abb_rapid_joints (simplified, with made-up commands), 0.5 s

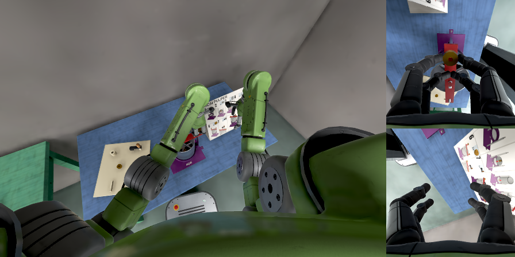R joints 20 -25 87 52 116 153 109, 447 -331 297, 0 0 -100, 97 -22 0, 76, tips 18 -46 146, 18 46 146, -18 46 146, -18 -46 147. L joints -40 -4 83 27 50 -135 105, 437 -101 289, 0 0 -100, -97 -26 0, 23, tips 19 19 147, 18 -20 147, -18 -6 142, -18 6 142. Torso joints 808. Base. Camera 99 -16 899, 50 -11 -86, -21 -98 0
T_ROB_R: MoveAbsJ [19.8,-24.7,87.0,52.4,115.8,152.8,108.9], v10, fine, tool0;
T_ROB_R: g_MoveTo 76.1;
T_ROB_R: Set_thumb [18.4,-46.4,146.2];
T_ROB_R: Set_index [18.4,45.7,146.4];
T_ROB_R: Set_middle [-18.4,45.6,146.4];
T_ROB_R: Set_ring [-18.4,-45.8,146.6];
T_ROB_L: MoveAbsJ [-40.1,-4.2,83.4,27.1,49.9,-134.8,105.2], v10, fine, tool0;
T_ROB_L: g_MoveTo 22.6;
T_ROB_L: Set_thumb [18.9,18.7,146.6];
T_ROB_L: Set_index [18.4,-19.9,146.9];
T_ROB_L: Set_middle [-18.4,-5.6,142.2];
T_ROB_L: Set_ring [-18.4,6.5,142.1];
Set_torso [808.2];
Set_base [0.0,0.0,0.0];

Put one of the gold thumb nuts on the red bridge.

T_ROB_R: MoveAbsJ [19.9,-24.8,87.1,52.4,115.8,152.8,108.9], v10, fine, tool0;
T_ROB_R: g_MoveTo 76.5;
T_ROB_R: Set_thumb [18.4,-46.6,146.4];
T_ROB_R: Set_index [18.4,46.1,146.4];
T_ROB_R: Set_middle [-18.4,46.3,146.4];
T_ROB_R: Set_ring [-18.4,-45.6,146.7];
T_ROB_L: MoveAbsJ [-40.0,-4.8,83.2,27.6,49.6,-134.2,104.8], v10, fine, tool0;
T_ROB_L: g_MoveTo 8.1;
T_ROB_L: Set_thumb [18.8,3.4,140.9];
T_ROB_L: Set_index [18.4,1.7,138.5];
T_ROB_L: Set_middle [-18.4,1.2,138.9];
T_ROB_L: Set_ring [-18.4,0.5,138.8];
